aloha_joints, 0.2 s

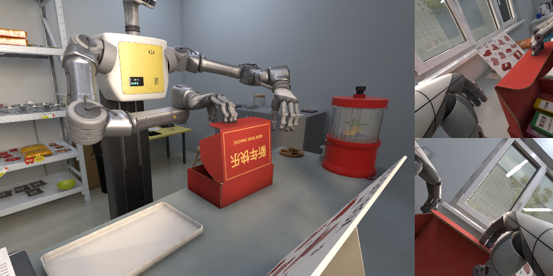R joints 49 28 -75 114 -26 -96 89, 635 -25 1023, 67 -6 -74, 73 -7 67, 40, tips 14 26 134, 24 81 134, 7 82 134, -11 79 131. L joints 56 57 -58 102 72 -39 22, 716 159 1000, 4 -29 -96, -79 58 -21, 69, tips 12 -9 134, 25 -94 135, 6 -94 135, -12 -94 131. Torso joints 765. Base. Camera 1089 -572 1165, -68 69 -25, 71 70 0
[0.980, 1.000, -1.010, 1.783, 1.253, -0.684, 0.382, 0.66, 0.012, -0.009, 0.134, 0.025, -0.094, 0.135, 0.006, -0.094, 0.135, -0.012, -0.094, 0.131, 0.862, 0.495, -1.301, 1.990, -0.450, -1.683, 1.554, 0.38, 0.014, 0.026, 0.134, 0.024, 0.081, 0.134, 0.007, 0.082, 0.134, -0.011, 0.079, 0.131, 0.765, 0.000, 0.000, 0.000]

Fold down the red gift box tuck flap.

[0.981, 0.998, -1.010, 1.780, 1.256, -0.685, 0.379, 0.66, 0.012, -0.008, 0.134, 0.025, -0.093, 0.135, 0.006, -0.094, 0.135, -0.012, -0.094, 0.131, 0.848, 0.490, -1.281, 1.983, -0.370, -1.672, 1.545, 0.49, 0.014, 0.021, 0.135, 0.025, 0.089, 0.134, 0.006, 0.088, 0.134, -0.011, 0.082, 0.131, 0.765, 0.000, 0.000, 0.000]
